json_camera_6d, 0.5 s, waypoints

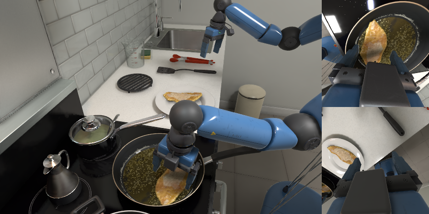R 241 -269 1098, -11 78 61, 74 -35 58, 94. L 34 194 641, -10 77 63, -86 -38 33, 94. Camera 585, -2 -82 -58
{"right": {"position": [0.241, -0.269, 1.098], "rotation": [-0.666, -0.514, 0.541, 0.738, -0.349, 0.577], "gripper": 0.094}, "left": {"position": [0.034, 0.194, 0.641], "rotation": [-0.498, 0.508, -0.703, -0.862, -0.384, 0.333], "gripper": 0.094}}

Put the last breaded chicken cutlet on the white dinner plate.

{"right": {"position": [0.240, -0.269, 1.098], "rotation": [-0.666, -0.514, 0.541, 0.738, -0.350, 0.577], "gripper": 0.094}, "left": {"position": [0.042, 0.214, 0.663], "rotation": [-0.611, 0.467, -0.639, -0.786, -0.449, 0.424], "gripper": 0.094}}
